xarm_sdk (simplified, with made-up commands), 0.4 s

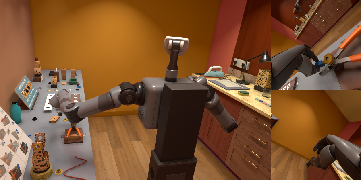R 528 -396 309, 57 -9 -82, 80 -14 58, 26, tips 16 25 124, 25 68 124, 6 68 124, -13 40 66. L 491 486 56, 25 -8 -96, -19 97 -13, 0, tips 16 -36 123, 25 -59 125, 6 -45 66, -13 -42 58. Base. Camera -872 464 809, 90 -27 -34, -26 -96 9
right.set_servo_cartesian([527.8, -395.8, 309.3, 144.8, -0.7, 80.3])
right.set_gripper_position(231)
right.move_thumb(16.4, 25.4, 123.6)
right.move_index(25.5, 68.2, 124.5)
right.move_middle(5.6, 67.8, 124.2)
right.move_ring(-13.1, 40.5, 66.3)
left.set_servo_cartesian([491.5, 485.6, 55.8, -172.2, 13.3, -166.9])
left.set_gripper_position(0)
left.move_thumb(16.0, -36.0, 123.4)
left.move_index(24.6, -58.8, 124.6)
left.move_middle(5.6, -44.8, 65.6)
left.move_ring(-13.4, -41.9, 58.3)
base.move(0.0, 0.0, 0.0)

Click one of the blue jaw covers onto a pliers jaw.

right.set_servo_cartesian([527.7, -395.9, 309.3, 144.8, -0.7, 80.3])
right.set_gripper_position(228)
right.move_thumb(16.5, 25.5, 123.6)
right.move_index(25.6, 67.6, 124.5)
right.move_ring(-13.3, 40.3, 65.7)
left.set_servo_cartesian([479.2, 487.4, 56.5, -172.1, 13.3, -167.0])
left.move_thumb(20.7, -61.2, 112.8)
left.move_index(22.5, -33.7, 112.2)
left.move_middle(5.6, -44.8, 64.1)
left.move_ring(-13.4, -42.4, 57.2)
